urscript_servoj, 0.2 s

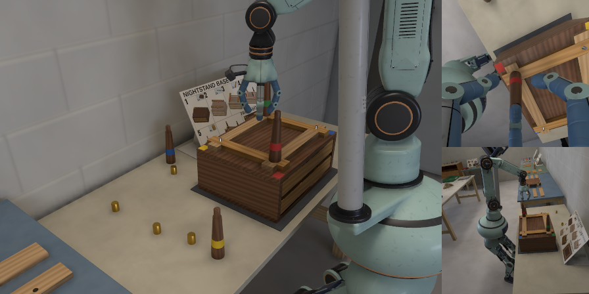R joints -39 -9 127 -7 56 81, 238 187 353, 0 -1 -100, 78 -62 1, 49, tips 0 -33 146, 28 16 146, -28 16 146. Torso joints 255. Base. Camera -499 819 752, 73 -50 -47, -57 -82 -1
servoj([-0.6846, -0.1631, 2.2181, -0.1289, 0.9777, 1.4215])
rq_move(167)
set_thumb([0.000, -0.033, 0.146])
set_index([0.028, 0.016, 0.146])
set_middle([-0.028, 0.016, 0.146])
set_torso([0.255])
set_base([0.000, 0.000, 0.0000])

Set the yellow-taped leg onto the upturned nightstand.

servoj([-0.7720, -0.0422, 2.1905, -0.1443, 0.8874, 1.1958])
